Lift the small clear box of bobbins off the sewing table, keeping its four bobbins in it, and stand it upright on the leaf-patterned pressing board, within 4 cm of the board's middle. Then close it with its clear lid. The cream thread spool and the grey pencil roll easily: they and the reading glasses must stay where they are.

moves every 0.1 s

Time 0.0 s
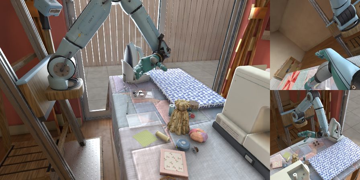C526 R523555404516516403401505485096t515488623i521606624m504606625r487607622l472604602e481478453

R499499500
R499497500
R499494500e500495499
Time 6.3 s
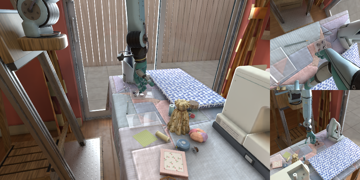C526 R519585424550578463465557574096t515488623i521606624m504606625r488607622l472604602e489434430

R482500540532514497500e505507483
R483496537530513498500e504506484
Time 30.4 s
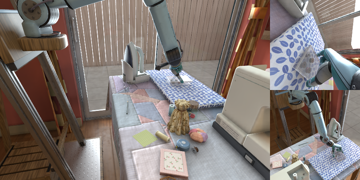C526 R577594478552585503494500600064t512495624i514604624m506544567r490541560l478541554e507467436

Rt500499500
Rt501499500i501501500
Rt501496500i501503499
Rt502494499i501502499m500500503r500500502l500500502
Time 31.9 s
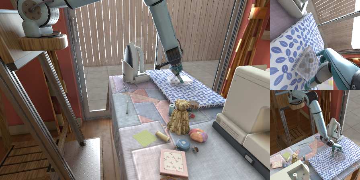C526 R577593478552585503494500600072t515488623i515605624m506544574r490540566l479539559e506467436

R491463498
R483455495
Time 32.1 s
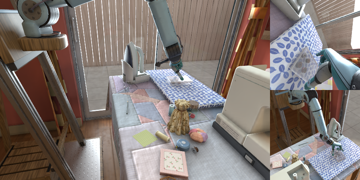C526 R576587478552585503494500600072t515488623i515606623m506544574r490540566l478539560e505462436

R474452493
R469457491
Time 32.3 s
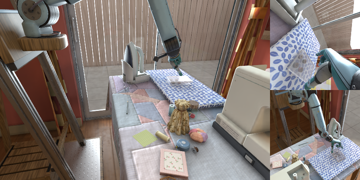C526 R572579477552585503494500600072t515488623i515606623m506544574r490540566l478539560e502455435

R471467492
R478477494
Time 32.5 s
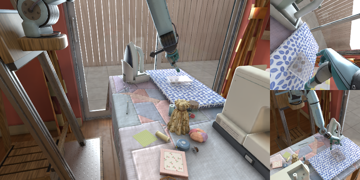C526 R568575475552585503494500600072t515488623i515606623m506544574r490540566l478539560e498448434

R487487497
hold
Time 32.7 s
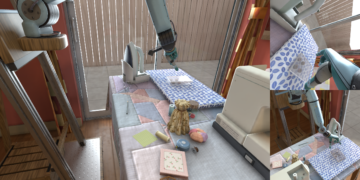C526 R565572475552585503494500600072t515488623i515606623m506544574r490540566l478539560e496444434

hold
hold
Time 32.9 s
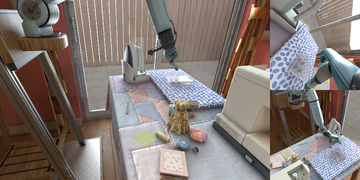C526 R565572475552585503494500600072t515488623i515606623m506544574r490540566l478539560e496444434

hold
hold
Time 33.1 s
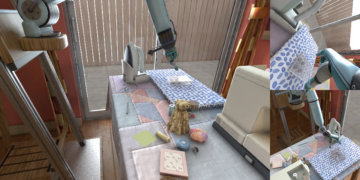C526 R565572475552585503494500600072t515488623i515606623m506544574r490540566l478539560e496444434

hold
hold
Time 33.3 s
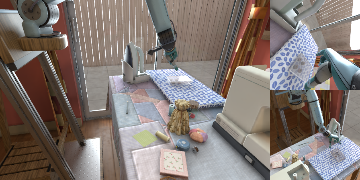C526 R565572475552585503494500600072t515488623i515606623m506544574r490540566l478539560e496444434

hold
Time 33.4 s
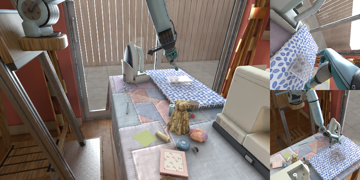C526 R565572475552585503494500600072t515488623i515606623m506544574r490540566l478539560e496444434

hold
hold
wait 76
done
